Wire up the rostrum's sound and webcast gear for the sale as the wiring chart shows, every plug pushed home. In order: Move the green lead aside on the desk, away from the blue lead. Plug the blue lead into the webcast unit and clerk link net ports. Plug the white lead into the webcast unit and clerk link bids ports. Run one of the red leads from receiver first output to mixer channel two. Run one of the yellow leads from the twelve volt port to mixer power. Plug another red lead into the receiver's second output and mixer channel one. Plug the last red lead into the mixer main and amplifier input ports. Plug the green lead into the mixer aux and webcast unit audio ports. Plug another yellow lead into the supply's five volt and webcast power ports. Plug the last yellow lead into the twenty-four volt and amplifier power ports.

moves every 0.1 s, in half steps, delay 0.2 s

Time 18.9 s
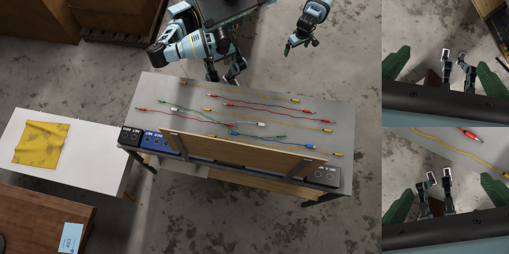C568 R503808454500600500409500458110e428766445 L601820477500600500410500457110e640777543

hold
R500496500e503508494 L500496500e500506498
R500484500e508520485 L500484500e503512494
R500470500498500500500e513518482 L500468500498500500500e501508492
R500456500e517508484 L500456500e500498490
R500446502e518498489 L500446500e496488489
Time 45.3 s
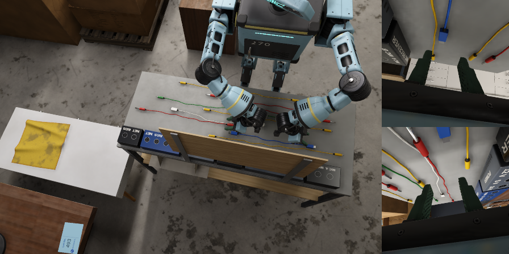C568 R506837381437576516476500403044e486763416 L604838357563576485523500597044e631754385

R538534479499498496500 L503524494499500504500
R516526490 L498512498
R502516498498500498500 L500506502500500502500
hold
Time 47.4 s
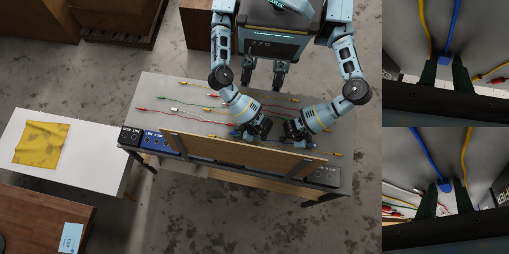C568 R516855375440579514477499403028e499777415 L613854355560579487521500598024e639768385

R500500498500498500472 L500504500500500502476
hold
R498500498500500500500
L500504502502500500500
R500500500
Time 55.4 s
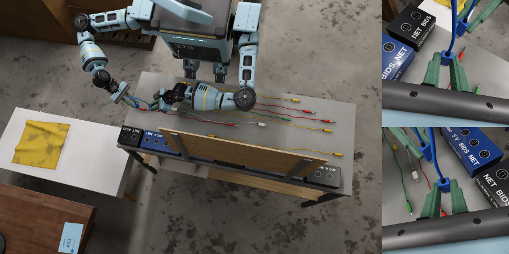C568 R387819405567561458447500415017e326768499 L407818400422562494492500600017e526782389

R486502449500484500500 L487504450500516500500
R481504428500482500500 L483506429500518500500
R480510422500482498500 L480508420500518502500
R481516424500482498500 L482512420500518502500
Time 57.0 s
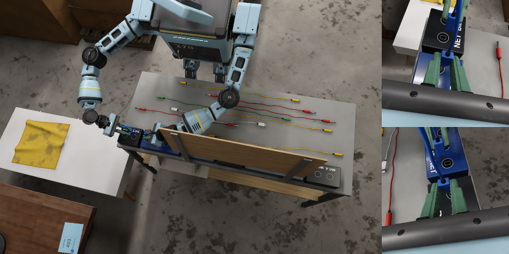C568 R378831372577561481477500403017e340781457 L398831367423561519523500597017e507790395

R498514488 L496520489498500498500
R498518490 L496522489498498498500
R497514493 L497514493
R500510498 L500512500
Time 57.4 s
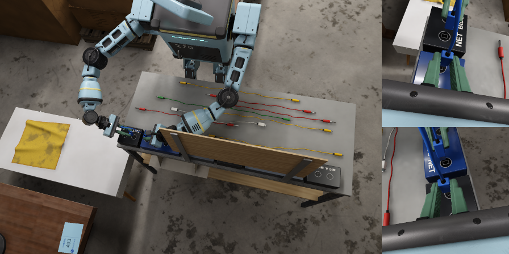C568 R378833370577561482477500403017e341781455 L398833366423561519524500597017e506790396

R502510500 L500510502
R500512502 L500512500
R498514500 L500512500
L498512500
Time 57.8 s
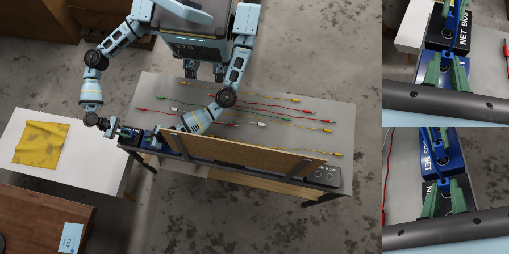C568 R378835370577561481477500403017e342783454 L398836365423562518523500597017e504792397

R498510500
hold
hold
hold
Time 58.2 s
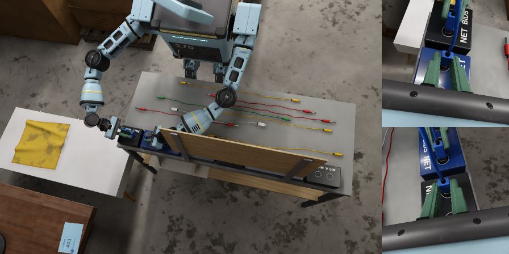C568 R378837370578560481477500403017e343784454 L398837365423561518523500597017e504792398

R496514499 L498512500
R496522501 L498520500
R496528499 L498528500
R496532499 L498534500
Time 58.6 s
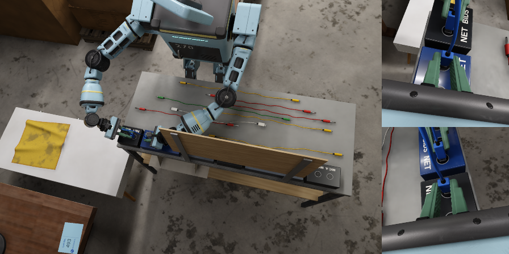C568 R378837370578560481477500403017e343784454 L398837365423561518523500597017e504793398

R496532499 L498532498
R496522499 L498524498
R496514499 L498518498
R496506499 L498508498
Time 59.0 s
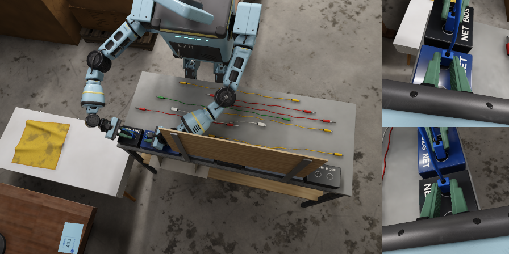C568 R378839370578559481477500403017e344786453 L398839365422560518523501597017e503794399

R496500499 L498504498
R496498499 L498500498
R496496499e498488500 L498498498
Re498488500
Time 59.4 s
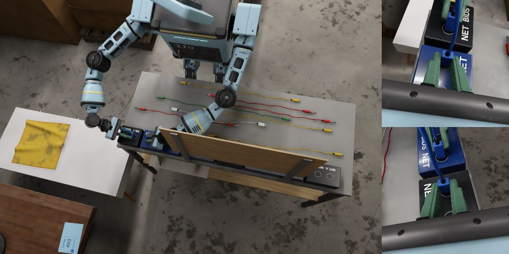C568 R378839370578560481476500403017e343785454 L398839365423561518523500597017e504794398

hold
R496496501500502500500
hold
hold
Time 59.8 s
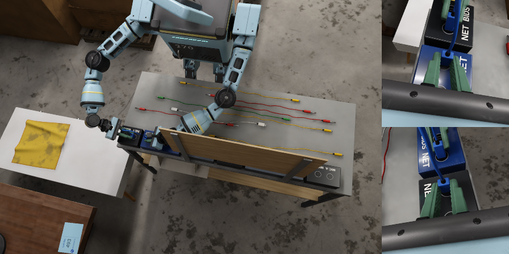C568 R379839370577561482477500403017e343784454 L398839365423562518523500597017e504794398

R498500500500500500513 L498500500500500502513
R500502498 L498500500500500500500
hold
R500502500
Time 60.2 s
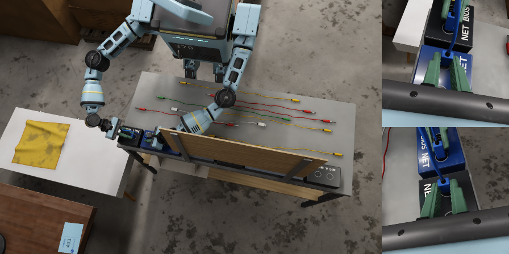C568 R379839370577561481476500403017e343784454 L398839365424562518523500597017e504793398

R500498500 L502500500
R500494502500500502500 L502496500
R493490503502500510500 L508488499498500490500
R485482504505500521500 L515480496495500479500
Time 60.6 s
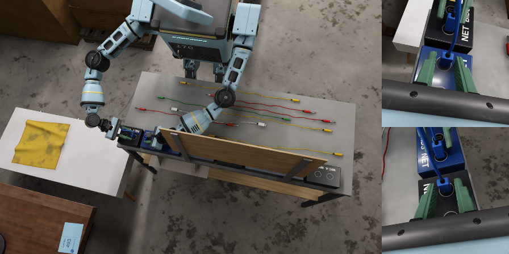C568 R378839369577561481476500403030e343784454 L398839365424562518523500597030e503793398

R477472505506500525500 L523470495494500475500e503446480
R474468508506500525500 L527470498496500475500e507444481
R484476514 L521474511496500483500
R499490520 L513484532
